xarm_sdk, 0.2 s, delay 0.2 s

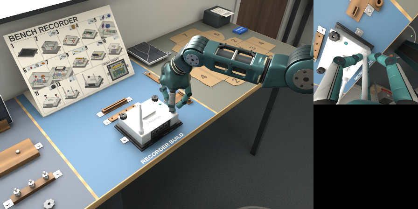R 474 133 888, 0 0 -100, -100 -7 1, 17, tips 0 -17 152, 15 8 152, -14 8 152. Base. Camera -2 643 1486, 56 -51 -65, -67 -74 1
arm.set_servo_cartesian([474.0, 132.5, 887.7, 179.7, -0.2, -85.9])
arm.set_gripper_position(96)
arm.move_thumb(0.0, -16.9, 152.4)
arm.move_index(14.5, 8.4, 152.2)
arm.move_middle(-14.1, 8.2, 152.5)
base.move(0.0, 0.0, 0.0)

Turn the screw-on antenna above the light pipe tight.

arm.set_servo_cartesian([473.8, 131.9, 887.9, 179.7, -0.2, -85.9])
arm.set_gripper_position(39)
arm.move_thumb(0.0, -16.0, 152.9)
arm.move_index(9.3, 5.7, 152.3)
arm.move_middle(-6.5, 3.6, 152.6)
base.move(0.2, 0.0, 0.0)
